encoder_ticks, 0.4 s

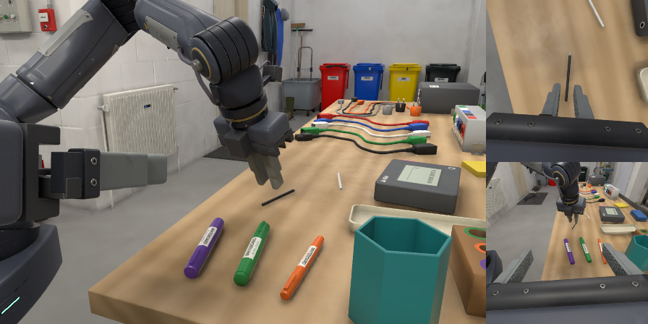R joints 12 14 5 113 61 65 51, 425 -77 163, 16 95 -27, 99 -15 8, 110. L joints 26 36 49 98 107 -79 106, 515 266 43, 21 37 -90, 86 -50 0, 20. Torso joints 398. Camera 599 -316 248, -20 94 -29, 98 21 -1
2186,2208,2110,3338,2746,2791,2633,110,2342,2456,2607,3159,3261,1152,3259,20,398

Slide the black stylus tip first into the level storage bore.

2186,2208,2110,3339,2746,2791,2632,110,2341,2485,2581,3171,3230,1176,3282,20,399
